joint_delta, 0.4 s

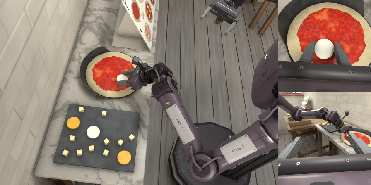R joints -51 55 47 132 -45 51 -138, 340 -196 213, 24 97 -7, 97 -23 10, 110. L joints 32 32 -45 102 -26 -62 -107, 622 104 37, 74 -6 -67, -8 -100 0, 46. Torso joints 734. Base. Camera 410 675 905, 12 -52 -85, -93 -37 9

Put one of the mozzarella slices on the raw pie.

R500500500500500500500500 L508509467492540507493514 B500500500
